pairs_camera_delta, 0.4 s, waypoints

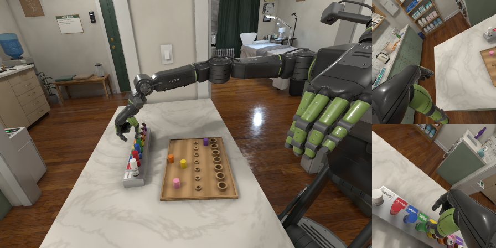R -221 54 774, 16 87 47, -98 20 -2, 17, tips 15 25 124, 15 69 125, 7 43 74, -10 40 66, -21 39 59. L 218 15 313, 7 88 48, 91 -25 33, 96, tips 15 12 123, 21 -106 124, 4 -106 125, -13 -107 122, -28 -104 102. Base. Camera 511, -6 -88 -48

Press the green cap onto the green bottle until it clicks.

R: position x=-1 y=-4 z=+0 rotation rx=+0.4 ry=+0.0 rz=+0.1 grip=+1 thumb thumb_x=-1 thumb_y=+0 thumb_z=+0 index index_x=+0 index_y=+0 index_z=+0 middle middle_x=+0 middle_y=+0 middle_z=+0 ring ring_x=+0 ring_y=+0 ring_z=-1 little little_x=+0 little_y=+0 little_z=+0 | L: position x=-1 y=+0 z=+1 | base forward=+0 left=+0 turn_left=+0.0
